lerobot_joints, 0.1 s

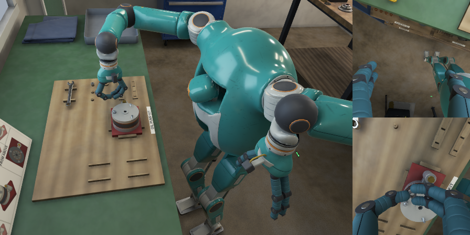R joints 78 65 -54 114 90 -97 -123, 426 -203 118, 1 0 -100, -99 -15 -1, 1, tips 0 -11 129, 12 7 130, -12 7 130. L joints 95 128 -61 134 -57 96 -59, 233 399 264, 1 0 -100, 0 -100 0, 126, tips 0 75 145, 12 -74 147, -12 -74 147. Torso joints 470. Base. Camera 602 619 822, -36 -62 -69, -90 43 7
{"right_j1.pos": 77.7, "right_j2.pos": 64.8, "right_j3.pos": -54.2, "right_j4.pos": 114.1, "right_j5.pos": 89.7, "right_j6.pos": -97.0, "right_j7.pos": -123.4, "right_grip.pos": 1, "right_thumb_x.pos": 0.0, "right_thumb_y.pos": -10.8, "right_thumb_z.pos": 128.6, "right_index_x.pos": 11.5, "right_index_y.pos": 6.8, "right_index_z.pos": 130.3, "right_middle_x.pos": -11.5, "right_middle_y.pos": 7.3, "right_middle_z.pos": 130.4, "left_j1.pos": 94.9, "left_j2.pos": 128.5, "left_j3.pos": -60.7, "left_j4.pos": 133.5, "left_j5.pos": -57.2, "left_j6.pos": 96.5, "left_j7.pos": -58.6, "left_grip.pos": 100, "left_thumb_x.pos": 0.0, "left_thumb_y.pos": 75.1, "left_thumb_z.pos": 145.4, "left_index_x.pos": 11.5, "left_index_y.pos": -74.0, "left_index_z.pos": 146.5, "left_middle_x.pos": -11.5, "left_middle_y.pos": -74.0, "left_middle_z.pos": 146.5, "t1.pos": 470.4, "forward.pos": 0.0, "left.pos": 0.0, "turn_left.pos": 0.0}

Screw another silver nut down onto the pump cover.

{"right_j1.pos": 80.9, "right_j2.pos": 57.8, "right_j3.pos": -55.3, "right_j4.pos": 117.1, "right_j5.pos": 90.0, "right_j6.pos": -99.0, "right_j7.pos": -134.2, "right_grip.pos": 0, "right_thumb_x.pos": 0.0, "right_thumb_y.pos": -6.7, "right_thumb_z.pos": 126.2, "right_index_x.pos": 11.5, "right_index_y.pos": 2.3, "right_index_z.pos": 128.1, "right_middle_x.pos": -11.5, "right_middle_y.pos": 2.7, "right_middle_z.pos": 128.1, "left_j1.pos": 94.8, "left_j2.pos": 128.4, "left_j3.pos": -60.9, "left_j4.pos": 133.5, "left_j5.pos": -57.4, "left_j6.pos": 96.4, "left_j7.pos": -58.6, "left_grip.pos": 100, "left_thumb_x.pos": 0.0, "left_thumb_y.pos": 75.1, "left_thumb_z.pos": 145.4, "left_index_x.pos": 11.5, "left_index_y.pos": -74.0, "left_index_z.pos": 146.6, "left_middle_x.pos": -11.5, "left_middle_y.pos": -74.0, "left_middle_z.pos": 146.5, "t1.pos": 471.1, "forward.pos": 0.0, "left.pos": -0.1, "turn_left.pos": 0.0}
